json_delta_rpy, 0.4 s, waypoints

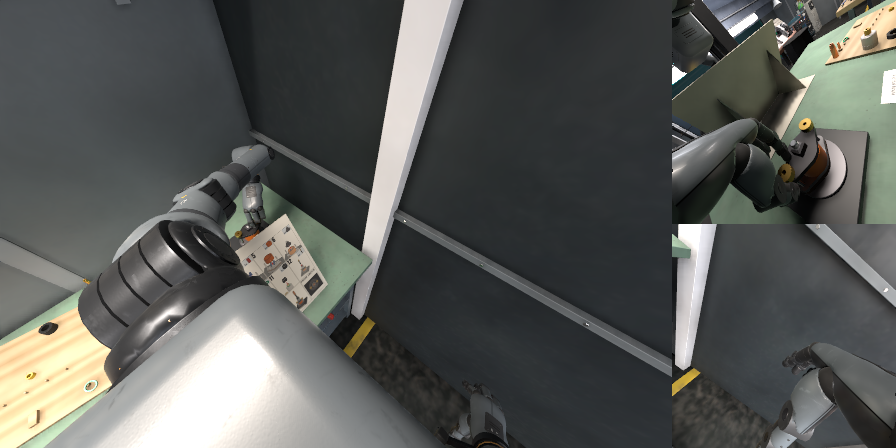R 293 -198 834, 1 1 -100, 100 0 1, 96, tips 17 -13 122, 29 106 123, 6 107 125, -18 107 121. L 326 618 899, -3 -6 -100, 61 79 -6, 17, tips 17 -23 124, 26 -69 125, 6 -44 75, -13 -40 67. Base. Head 40 52. Camera 108 48 1543, 48 40 -78, 64 -77 0

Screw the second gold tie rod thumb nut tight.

{"right": {"position": {"x": -0.1, "y": 0.3, "z": 0.1}, "thumb": {"thumb_x": 0.0, "thumb_y": 0.1, "thumb_z": 0.0}, "index": {"index_x": 0.0, "index_y": -0.1, "index_z": 0.0}, "middle": {"middle_x": 0.0, "middle_y": -0.1, "middle_z": 0.0}, "ring": {"ring_x": 0.0, "ring_y": -0.1, "ring_z": 0.0}}, "left": {"position": {"x": 8.7, "y": -5.4, "z": 0.8}, "rotation": {"roll": 0.0, "pitch": 0.0, "yaw": 10.5}, "grip": 0.17, "thumb": {"thumb_x": -0.1, "thumb_y": -0.3, "thumb_z": 0.0}, "index": {"index_x": -0.5, "index_y": 0.2, "index_z": -0.1}, "middle": {"middle_x": 0.0, "middle_y": 0.3, "middle_z": -0.3}, "ring": {"ring_x": -0.2, "ring_y": -0.2, "ring_z": 0.1}}}
